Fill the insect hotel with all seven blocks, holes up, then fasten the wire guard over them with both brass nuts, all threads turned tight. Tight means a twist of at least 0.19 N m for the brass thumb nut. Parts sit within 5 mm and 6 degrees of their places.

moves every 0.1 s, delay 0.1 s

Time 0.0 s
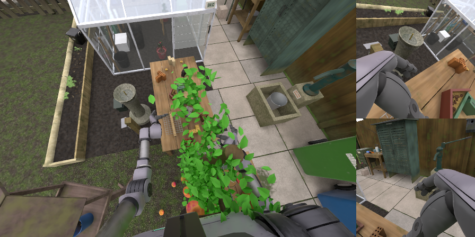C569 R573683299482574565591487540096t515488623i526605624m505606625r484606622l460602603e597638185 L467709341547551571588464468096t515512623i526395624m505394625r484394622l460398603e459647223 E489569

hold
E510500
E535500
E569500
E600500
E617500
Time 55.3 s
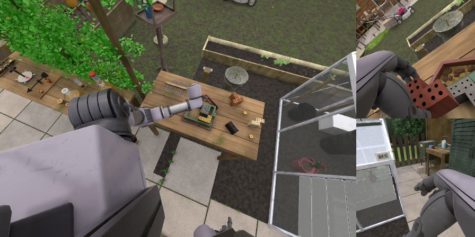C569 R572684174562574526551487415096t515488623i526605624m505606625r484606622l460602603e462639136 L537693370499600501464500407057t516489624i524417625m505417625r488457556l472460551e456648308 E572569

L509518495500504499500
L502514499
L500507500
Lt502470494
L500500500
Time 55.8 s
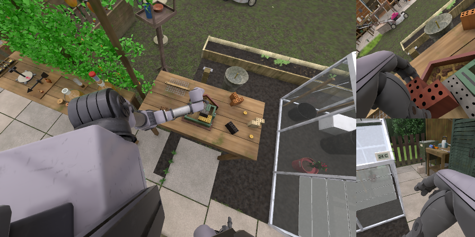C569 R572684174562574526551487415096t515488623i526605624m505606625r484606622l460602603e462639136 L540699369500600501460501408057t515489624i524417625m505417625r488457556l472460551e458649306 E572569

hold
L500501500
L500502501500501500500
L500505501
L500507501
L500509500
L501511500
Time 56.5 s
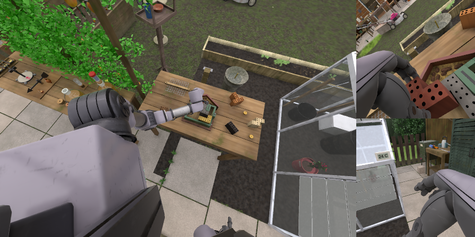C569 R572684174562574526551487415096t515488623i526605624m505606625r484606622l460602603e462639136 L540702369500600501460500409057t515489624i524417625m505417625r488457556l472460551e459649305 E572569

L501513500
L502514499
L501513499
L500510500
L500506501
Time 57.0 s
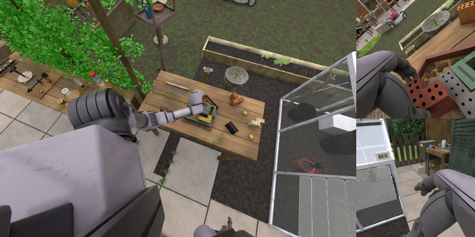C569 R572684174562574526551487415096t515488623i526605624m505606625r484606622l460602603e462639136 L540709369500600500460500409057t515489624i524417625m505417625r488457556l472460551e461649304 E572569

hold
hold
L500499500
hold
L500504500
L500511500500499500500
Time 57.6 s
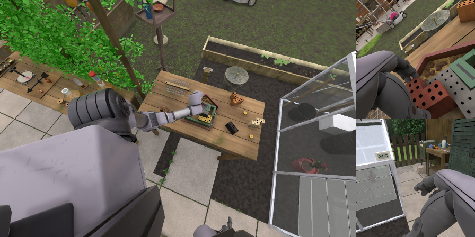C569 R572684174562574526551487415096t515488623i526605624m505606625r484606622l460602603e462639136 L540710369500600501460501409057t515489624i524417625m505417625r488457556l472460551e461649304 E572569

L500515501500498500500
L500513501
L500509500
hold
hold
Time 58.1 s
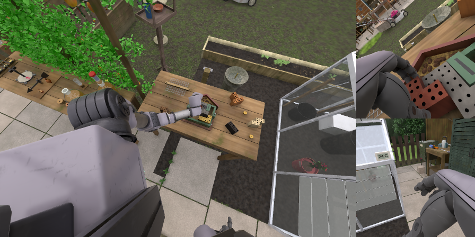C569 R572684174562574526551487415096t515488623i526605624m505606625r484606622l460602603e462639136 L540716369500600501461500408057t515489624i524417625m505417625r488457556l472460551e463649303 E572569

hold
Lt501485499i500508500m500508499
Lt500501500i500501500m500501500
Li500499500m500499500
hold
Lt500499500i500499500m500499500
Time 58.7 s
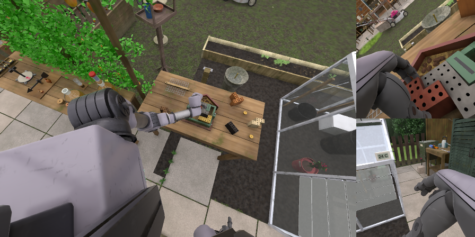C569 R572684174562574526551487415096t515488623i526605624m505606625r484606622l460602603e462639136 L540716369500600501461500408061t515492624i524416625m505416625r488457556l472460551e463649303 E572569

Lt501500500i500499500m500499500
Lt500504500i500495500m500495500
Lt500507500i501493500m500493500r500502505l500501504
Lt500505500i500496500m500496500r500503506
Lt500502500r500502508l500501504
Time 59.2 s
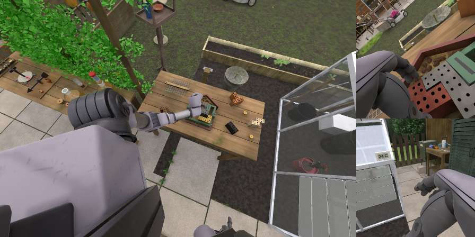C569 R572684174562574526551487415096t515488623i526605624m505606625r484606622l460602603e462639136 L540716369500600501461501408073t515497624i524409626m505409625r488459560l473461554e463649303 E572569

Lt500499500l500501504
Lr500500504l500501504
Ll500501503
hold
hold
L501490500
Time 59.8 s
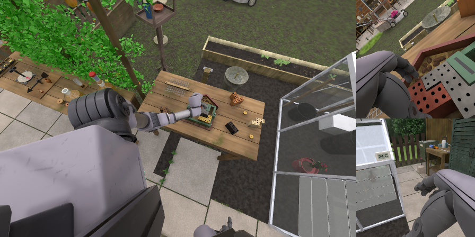C569 R572684174562574526551487415096t515488623i526605624m505606625r484606622l460602603e462639136 L540716369500600501461501408072t515497624i524410626m505410625r489460566l473462559e463649303 E572569

L501478500
L501468498500502500500
L501464495500505499500
L503464489500509498500
L505468484500513498500
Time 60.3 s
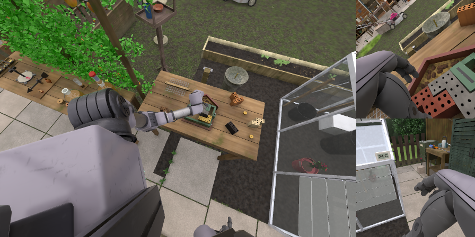C569 R572684174562574526551487415096t515488623i526605624m505606625r484606622l460602603e462639136 L541702368501600501457501410072t515497624i524410626m505410625r489460566l473462559e457649304 E572569

L506472480501516497500
L507473478501518497500
L507476478501518497500
L508475478502518496500
L507475478502518496500
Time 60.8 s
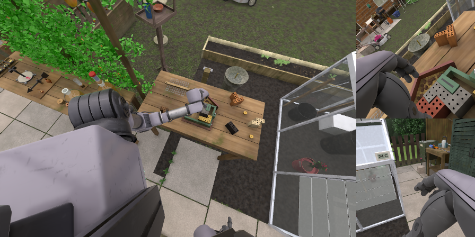C569 R572684174562574526551487415096t515488623i526605624m505606625r484606622l460602603e462639136 L544687357507600502432506427072t515496624i524410626m505410625r489460566l473462559e450650303 E572569

L506475478502518497500
L507475478502518497500
L507475478503518497500
L507475478503518497500
L507475478503518497500
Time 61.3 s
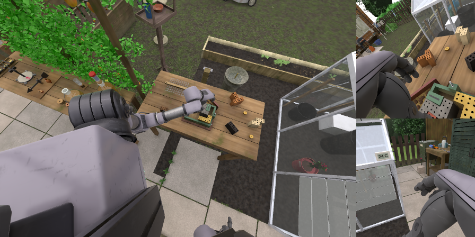C569 R572684174562574526551487415096t515488623i526605624m505606625r484606622l460602603e462639136 L548674345514599504413514453072t515496624i524410626m505410625r489460566l473462559e448650302 E572569

L507474478503518497500
L507475478503517497500
L507475478504518497500
L507475478504518498500
L507475479504517498500
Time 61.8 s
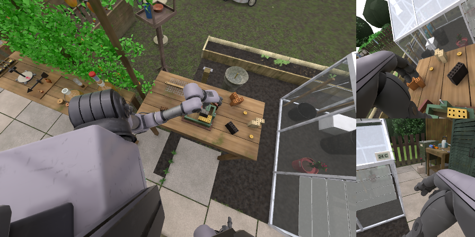C569 R572684174562574526551487415096t515488623i526605624m505606625r484606622l460602603e462639136 L552662334520598506404521482072t515496624i524410626m505410625r489460566l473462559e449650301 E572569

L507474478504517497500
L507475478505517498500
L507475478505518498500
L508475478505518498500
L507475479505517498500
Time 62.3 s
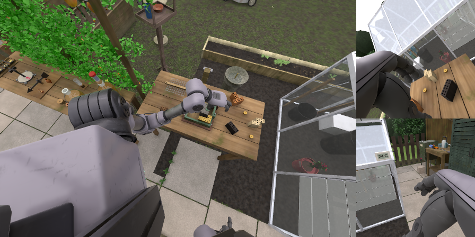C569 R572684174562574526551487415096t515488623i526605624m505606625r484606622l460602603e462639136 L556647322527596508405525519072t515496624i524410626m505410625r489460566l473462559e459650300 E572569

L507475478505517498500
L507476478505517498500
L506479481505515498500
L505484486504511499500
L502490492502506499500
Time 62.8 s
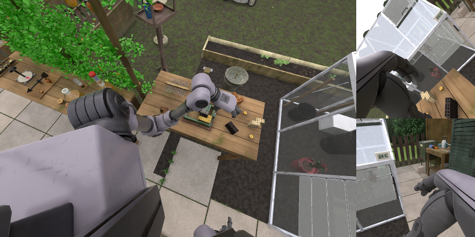C569 R572684174562574526551487415096t515488623i526605624m505606625r484606622l460602603e462639136 L559635311532594509415525547072t515496624i524410626m505410625r489460566l473462559e472649296 E572569

L501496497501502500500
L500500500
hold
hold
hold
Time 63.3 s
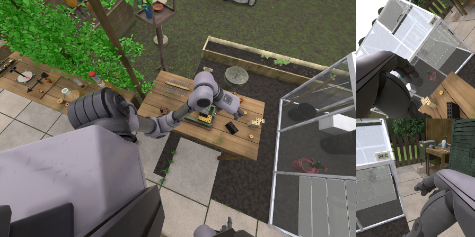C569 R572684174562574526551487415096t515488623i526605624m505606625r484606622l460602603e462639136 L560633310533594509417524551072t515496624i524410626m505410625r489460566l473462559e474649295 E572569

B501500503
B504501510
B509502520
B514502530
B519503541
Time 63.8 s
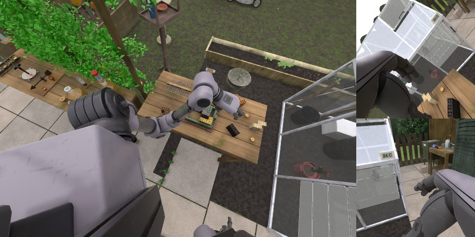C568 R576680177562574527553487416096t515488623i526605624m505606625r484606622l460602603e465635137 L562630313533594510416524549072t515496624i524410626m505410625r489460566l473462559e476646296 E572569

B523504550
B527505558
B531506566
B533507571
B534508575
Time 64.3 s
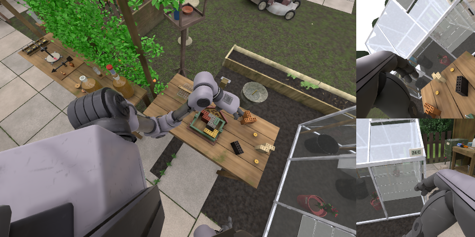C569 R575684180561574529555487418096t515488623i526605624m505606625r484606622l460602603e467639137 L557633316533594511415524547072t515496624i524410626m505410625r489460566l473462559e471649297 E572569

B536508580
B537508582
B537508582
B537508582
B536508578
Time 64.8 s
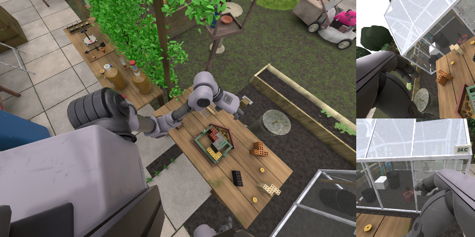C568 R578680186561574530556487418096t515488623i526605624m505606625r484606622l460602603e471635141 L558629321533594511414524545072t515496624i524410626m505410625r489460566l473462559e472645301 E572569

B535507575
B532507570
B528506562
B525505555
B521504547
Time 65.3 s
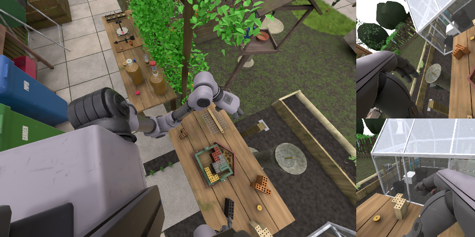C569 R574678173562574527552487416096t515488623i526605624m505606625r484606622l460602603e461633132 L560628308533594509417524549072t515496624i524410626m505410625r489460566l473462559e474644292 E572569

B517503537
B513502528
B508501517
hold
hold
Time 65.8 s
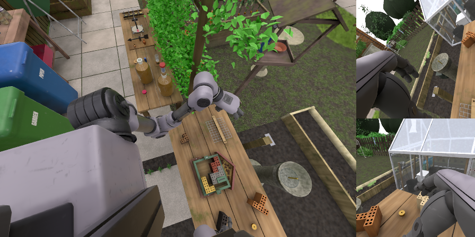C569 R576685170562574526552487415096t515488623i526605624m505606625r484606622l460602603e466640131 L563635306533594509417524550072t515496624i524410626m505410625r489460566l473462559e476651290 E572569

hold
hold
hold
E498500
E488500
E468500
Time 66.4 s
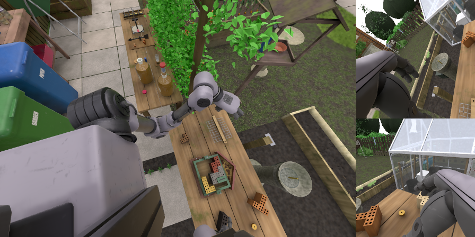C569 R576685169562574526552487415096t515488623i526605624m505606625r484606622l460602603e466640131 L563635305533594509417524550072t515496624i524410626m505410625r489460566l473462559e477651290 E571569

E442500
E415500
E389500
E367500
E347500
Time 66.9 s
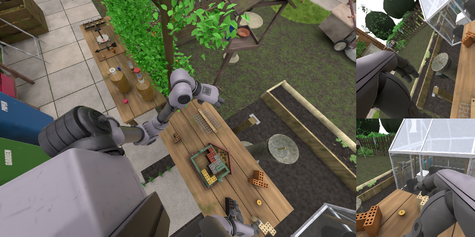C568 R586683193554574541571487431096t515488623i526605624m505606625r484606622l460602603e490638128 L540632321530594517407524528072t515496624i524410626m505410625r489460566l473462559e460648285 E554569

E333500
E323500
E320500
E322500
E327500
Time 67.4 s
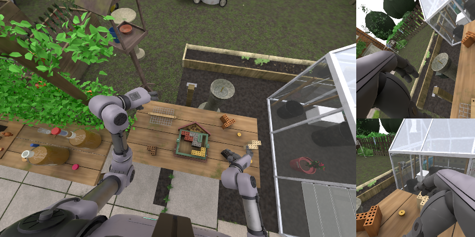C569 R588685270505574567599487507096t515488623i526605624m505606625r484606622l460602603e572640155 L462634321507594533417524449072t515496624i524410626m505410625r489460566l473462559e436650238 E504569

E338500
E354500
E374500
E398500
E426500
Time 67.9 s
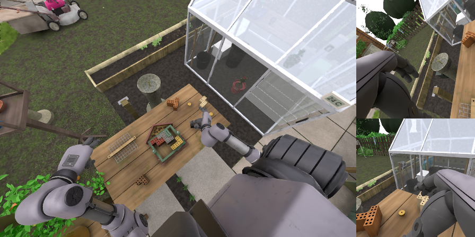C569 R528680326452574548559487580096t515488623i526605624m505606625r484606622l460602603e605635239 L407629263479594527485524404072t515496624i524410626m505410625r489460566l473462559e454645189 E452569

E455500
hold
hold
hold
hold
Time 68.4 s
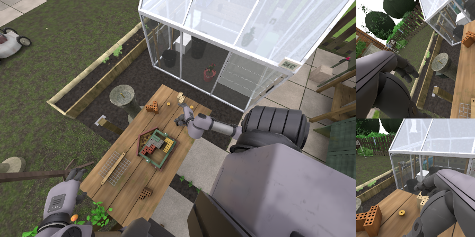C569 R496685333439574529529487595096t515488623i526605624m505606625r484606622l460602603e598640276 L403635233471594518517524405072t515496624i524410626m505410625r489460566l473462559e471651179 E440569

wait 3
R499499502501499500500
R495494508504498502500
R489486518510495504500
R482477526516490506500
R476469532520486507500
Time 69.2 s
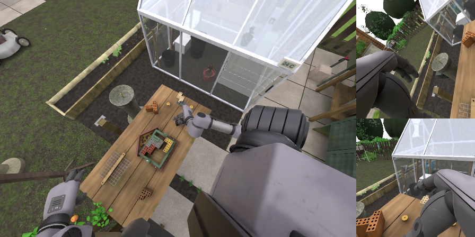C569 R492681338435568532524478595096t515488623i526605624m505606625r484606622l460602603e597640282 L403635233471594518518524405072t515496624i524410626m505410625r489460566l473462559e471651179 E440569

R470461534524481508500
R466456532527477508500
R464453527529472505500
R464454521529467501500
R467460516529465495500
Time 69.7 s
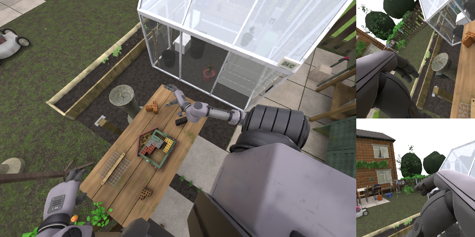C569 R474658354415545526491438578096t515488623i526605624m505606625r484606622l460602603e595633306 L403635233471594518518524405072t515496624i524410626m505410625r489460566l473462559e471651178 E440569

R473470514527466489500
R481479516526467482500
R492487523525471475500e492462547
R503494531523478470500
R512495540521485468500
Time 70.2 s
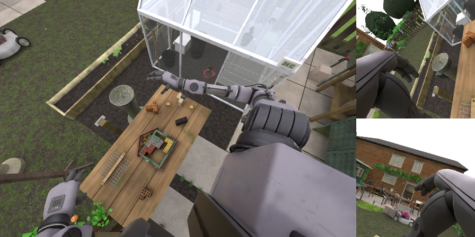C569 R465647363424565501437426522096t515488623i526605624m505606625r484606622l460602603e591616331 L403635233471594518518524405072t515496624i524410626m505410625r489460566l473462559e471651179 E440569

R520493548520492468500
R525489551518498470500
R527485549515503473500
R526482546514505478500
R522482537511506483500
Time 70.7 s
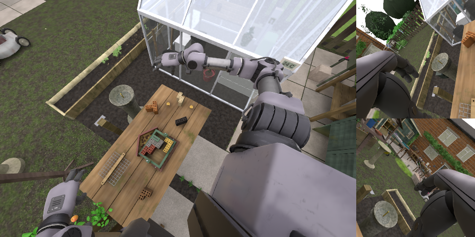C569 R478642388468592522405468498096t515488623i526605624m505606625r484606622l460602603e588596343 L403635233471594518518524405072t515496624i524410626m505410625r489460566l473462559e471651178 E440569

R516486526508505488500
R508492513504503494500
R503498504
hold
hold
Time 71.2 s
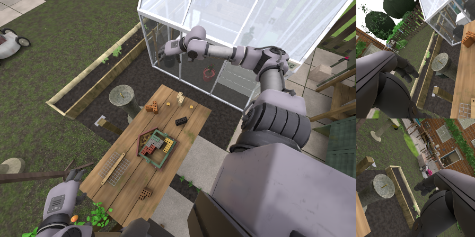C569 R484637398483593532402482501096t515488623i526605624m505606625r484606622l460602603e588592345 L403635233471594518518524405072t515496624i524410626m505410625r489460566l473462559e471651179 E440569

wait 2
Rr501487501l501497502
Rr503461494l505476506
Rr505440468l511445493
Rr503450451l512441464
Rr501476453l507464452
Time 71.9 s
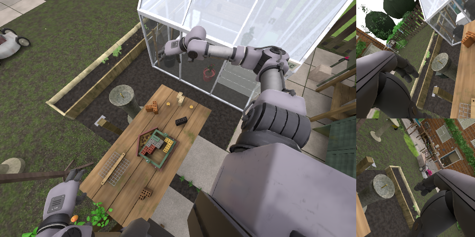C569 R484637398483593532402482501096t515488623i526605624m505606625r488552603l469558604e588592345 L403635233471594518518524405072t515496624i524410626m505410625r489460566l473462559e471651179 E440569

Rl501491466
Rr500500491l500500489
Rt500501500i500499500m500499500l500501496
R501507495500503501500t500504501i500496501m500496500
R501517487499508503500t500507501i499493501m500492500
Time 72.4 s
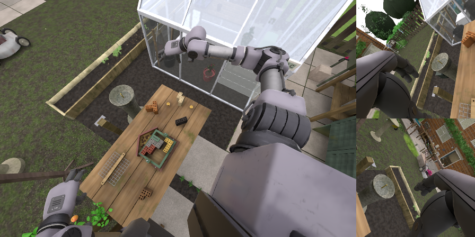C569 R484637398483593532402482501096t515488623i526605625m505606625r489540567l473537562e588592345 L403635233471594518518524405072t515496624i524410626m505410625r489460566l473462559e471651179 E440569

R501528478497512505500t500509501i499491501m500490500
R501535473496515506500t500510500i499490500m500490500
R502538471496517507500t500510500i499490500m500490500
R502539471496518507500t500511500i499490500m500489500
R502538471496518506500t500511500i499490500m500489500
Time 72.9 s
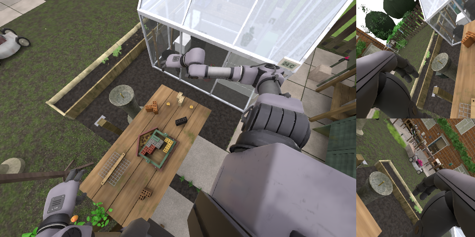C569 R485651387482593531406474524075t515502624i525591626m505592625r489540567l473537560e592608335 L403635233471594518518524405072t515496624i524410626m505410625r489460566l473462559e471651179 E440569

R502538471495518506500t500511500i499490500m500489500
R505539470495517505500t500503500i500500499m500499500
R509539469494517503500t500514499i500495499m500494499r500501498l500500499
R513538467492517501500t499500500i500497500m500498500r500501500l500501500
R516537466490516500500t500502500i500495500m500496500l500500501
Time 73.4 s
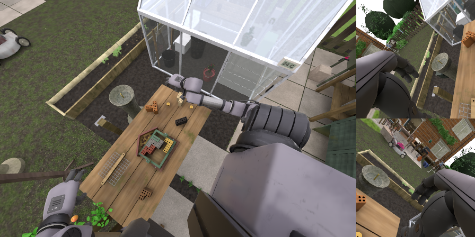C569 R488672371483595527422470555051t515515624i524581625m505581625r489540566l473537559e587637307 L403635233471594518518524405072t515496624i524410626m505410625r489460566l473462559e471651179 E440569

R519539465489516498500t501509499i500494500m500495499r500500499l500500499
R520539465490516497500t500499500i500500501m500500501r500499500l500499500
R519537465490515497500t500498500i500501500m500500501
R520538464490516497500r500500501l500500501
R519539466491516496500
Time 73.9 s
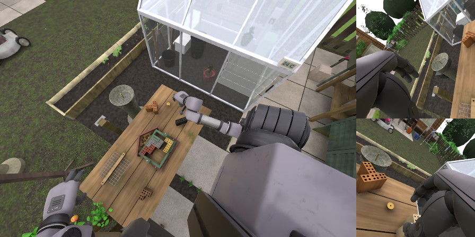C569 R499694350492599512444486581043t515518624i523576626m505577626r489540566l473537559e584647278 L403635233471594518518524405072t515496624i524410626m505410625r489460566l473462559e471651179 E440569

R518539467491515496500
R514535474493512497500
R511531482495509497500
R506520490
hold
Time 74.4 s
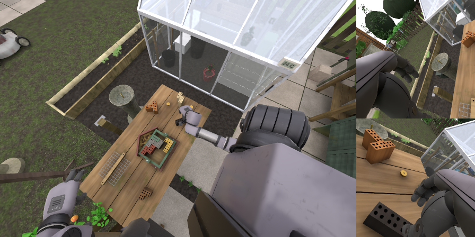C569 R507712336500600500463500593044t515517624i523576625m505576626r489540566l473537560e580649264 L403635233471594518518524405072t515496624i524410626m505410625r489460566l473462559e471651179 E440569

R500501500500500500500
hold
hold
hold
R500506500
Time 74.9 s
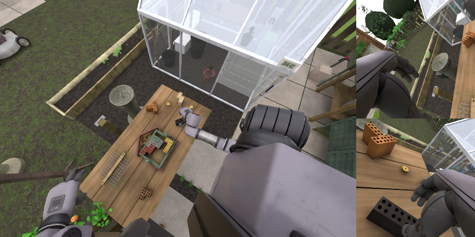C569 R507713336500600500463500593044t515517624i523576625m505576626r489540566l473537560e580649264 L403635233471594518518524405072t515496624i524410626m505410625r489460566l473462559e471651179 E440569

R500512499500501500500
R500516499
R499516499
R500514500
R500512499
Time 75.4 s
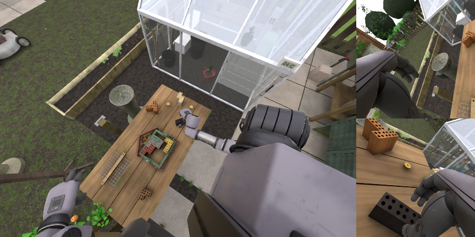C569 R506720335500600500464500593044t515517624i523576625m505576626r489540566l473537560e577650264 L403635233471594518518524405072t515496624i524410626m505410625r489460566l473462559e471651179 E440569

hold
R500502500
hold
Rt500504500i500497500m500495499
Rt500505500i500496500m500494499
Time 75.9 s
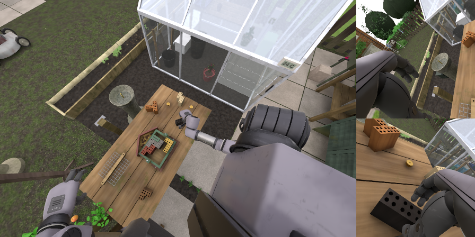C569 R507722335500600500464500593044t515517624i523576625m505576626r489540566l473537560e577650264 L403635233471594518518524405072t515496624i524410626m505410625r489460566l473462559e471651179 E440569

Rt500505500i500495500m500494499
Rt500504500i500496500m500495500
Rt500503500i500496500m500496500
Rt500503500i500496500m500496500
Rt500504500i500496500m500495500
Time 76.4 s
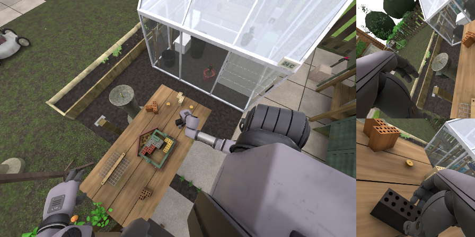C569 R507722335500600500464500593031t515523624i523570625m505568625r489540566l473537560e577650264 L403635233471594518518524405072t515496624i524410626m505410625r489460566l473462559e471651179 E440569

Rt500499500i500496500m500501500
Ri500496500m500501500
Rt500506499i500499500m500497499
Rt501518496i500495498m500491497r500500497l500500498
Rt503528491i499490496m500487495
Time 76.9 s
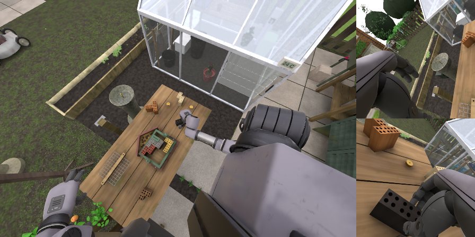C569 R507722335500600500464500593029t515522624i522566625m505567625r489540566l473537560e577650264 L403635233471594518518524405072t515496624i524410626m505410625r489460566l473462559e471651179 E440569

R500496500t503529491i499487496m500486495r500500497l500500497
R500489500r500500497
R500478500t503527491i499486496m500486494r500500497l500500498
R500466500r500500497l500500498
R500457500r500500497l500500498
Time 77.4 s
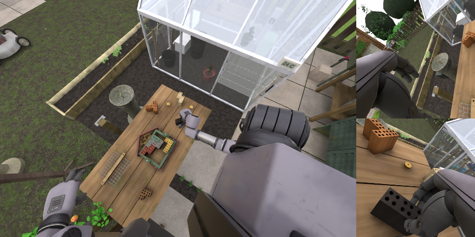C569 R507718335500600500464500593025t515526624i522566625m505566625r489540561l473537556e578650264 L403635233471594518518524405072t515496624i524410626m505410625r489460566l473462559e471651179 E440569

R500453500
R500454500r500501497l500501498
R500461501
R499473500
R499488500r500501499l500501498
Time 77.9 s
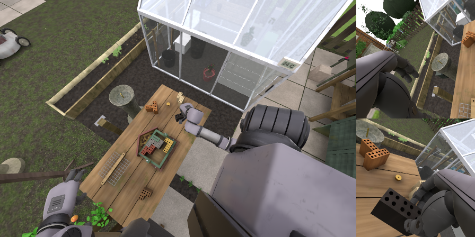C569 R507695335500600500464499593025t515526624i522566625m505566625r488541557l473538553e582648264 L403635233471594518518524405072t515496624i524410626m505410625r489460566l473462559e471651179 E440569

hold
hold
hold
R500500500500477500500r500501500l500501499
R500500500500454500500
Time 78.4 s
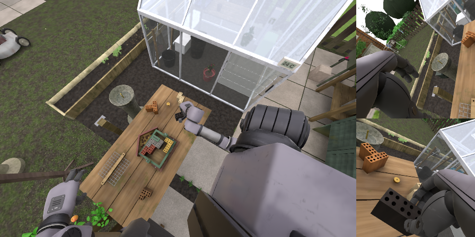C569 R506692335500600500453500588025t515526624i522566625m505566625r488542556l472539551e586647268 L402634232471594518518524405072t515496624i524410626m505410625r489460566l473462559e471651179 E440569

R502499502500445500500
R500499500499444500500
R499499499499443500500
R499499499499447500500
R493499496499462501500
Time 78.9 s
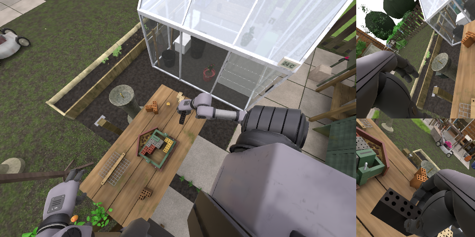C569 R507692335501600501400501509025t515526624i522566625m505566625r488543556l472540551e604627305 L403635233471594518518524405072t515496624i524410626m505410625r489460566l473462559e471651179 E440569

R483499489499477501500
R476501483499483500500
R471500480499482500500
R469499480499481500500
R468499479500481500500
